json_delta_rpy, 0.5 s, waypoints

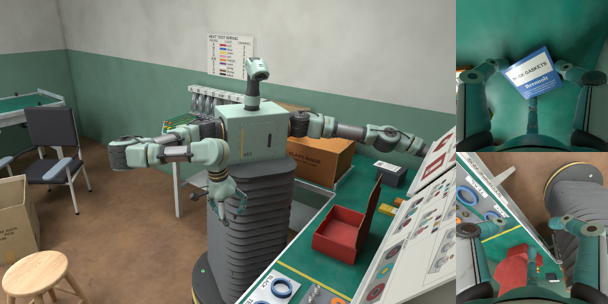R 391 -220 190, 3 20 -98, -89 44 7, 60, tips 0 -38 140, 33 19 139, -33 19 140. L 432 717 15, 0 0 -100, 57 82 0, 85, tips 0 50 146, 45 -24 146, -45 -24 146. Base. Camera 1185 -495 801, -86 29 -41, 32 95 1

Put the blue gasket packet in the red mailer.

{"right": {"position": {"x": 0.1, "y": 0.2, "z": 0.0}, "rotation": {"roll": 0.0, "pitch": -0.1, "yaw": 0.0}, "thumb": {"thumb_x": 0.0, "thumb_y": -0.2, "thumb_z": 0.1}, "index": {"index_x": -0.6, "index_y": 0.5, "index_z": -0.2}, "middle": {"middle_x": -0.1, "middle_y": 0.6, "middle_z": -0.1}}, "left": {"position": {"x": -18.0, "y": -34.9, "z": 43.5}, "rotation": {"roll": -0.1, "pitch": 0.1, "yaw": -1.1}, "grip": 0.49, "thumb": {"thumb_x": 0.0, "thumb_y": -4.3, "thumb_z": -0.5}, "index": {"index_x": -14.3, "index_y": 5.1, "index_z": -1.5}, "middle": {"middle_x": 14.4, "middle_y": 5.2, "middle_z": -1.5}}, "base": {"forward": 0.0, "left": -0.1, "turn_left": 0.0}}
